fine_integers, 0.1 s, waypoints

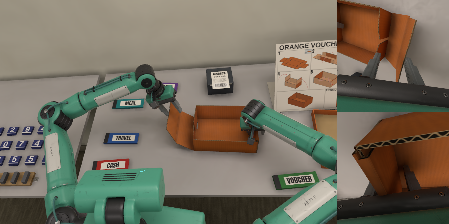R 625 -296 24, 27 -11 -96, -5 99 -13, 44. L 594 40 161, 3 -37 -93, -9 93 -37, 51. Base. Camera -134 -228 1070, 60 24 -76, 21 -97 -14
62512,-29647,2401,-1030,28662,-1731,4393,59370,3978,16102,-1467,30669,-5860,5066,0,0,0

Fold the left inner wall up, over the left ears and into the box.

62700,-29849,956,-965,28537,-1776,4393,60126,-1849,16717,-1478,30935,-4606,5053,1,16,7
